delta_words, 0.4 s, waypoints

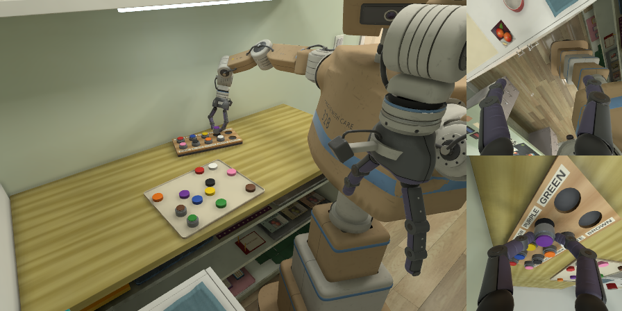R -98 604 1248, -20 94 -28, 80 -1 -60, 31, tips 0 -24 145, 0 24 146. L 193 291 292, 0 100 0, -17 0 98, 126, tips 0 75 146, 0 -74 147. Base. Camera 661, -2 52 85, 100 3 0

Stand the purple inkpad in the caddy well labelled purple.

R down 8 away 1 ccw 1 close 15t500516494i500474490 L right 0 tipaway 0 B500500501
